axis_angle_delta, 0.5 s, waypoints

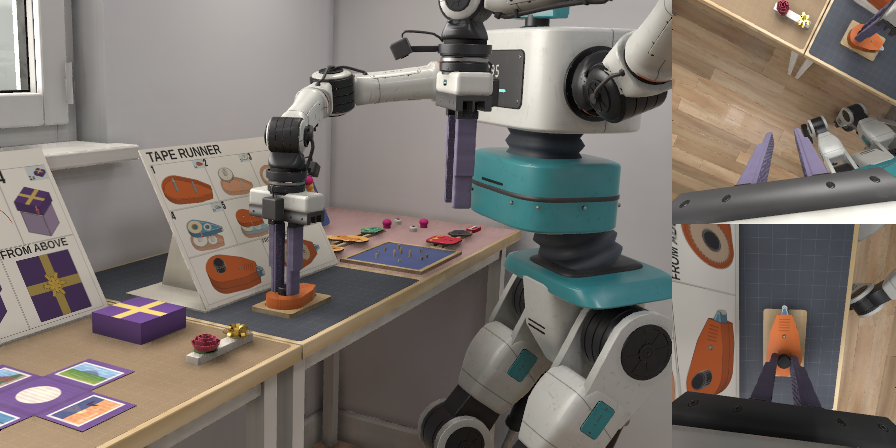R 504 -27 41, 0 0 -100, -61 80 0, 23. L 339 299 247, 0 0 -100, -20 -98 0, 38. Base. Camera 800 1308 423, -27 -94 -19, -96 27 2

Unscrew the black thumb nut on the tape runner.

right position: 0.1 0.0 0.0; rotation: 0.00 0.00 1.00 11.2; gripper: 3.4
left position: 0.0 0.0 0.0
base: 0.0 0.0 0.0
